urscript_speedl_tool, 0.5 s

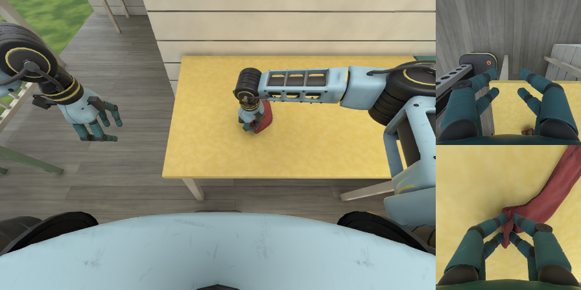R 135 506 368, 24 96 16, 80 -29 52, 1, tips 18 -8 132, 19 10 132, -19 6 132, -19 -14 131. L -307 372 244, 0 100 0, 0 0 100, 32, tips 18 25 131, 19 -24 131, -19 -24 131, -19 24 131. Base. Head 0 62. Camera 1342, 0 88 47, 100 0 0

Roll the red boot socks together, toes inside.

speedl(in_tool([-0.001, 0.026, -0.013, 0.59, -0.01, 0.00]), a=5) # right
rq_move(255) # right
set_thumb([0.000, 0.000, 0.000]) # right
set_index([0.000, 0.000, 0.000]) # right
set_middle([0.000, 0.000, 0.000]) # right
set_ring([0.000, 0.000, 0.000]) # right
speedl(in_tool([0.000, 0.000, 0.000, 0.00, 0.00, 0.00]), a=5) # left
rq_move(180) # left
set_thumb([0.000, 0.000, 0.000]) # left
set_index([0.000, 0.000, 0.000]) # left
set_middle([0.000, 0.000, 0.000]) # left
set_ring([0.000, 0.000, 0.000]) # left
set_base([0.000, 0.000, 0.000])
set_head([0.00, 0.00])
